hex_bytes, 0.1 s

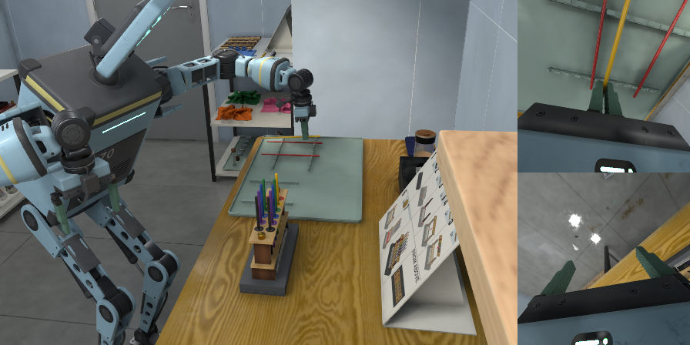R -401 571 965, 0 100 0, 71 0 70, 110. L 136 717 1725, 7 100 -3, 21 1 98, 6. Base. Camera 804, -2 45 90, 100 5 0

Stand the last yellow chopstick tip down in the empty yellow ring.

8008008008008008000007DC6E4781820789818FFF800800800
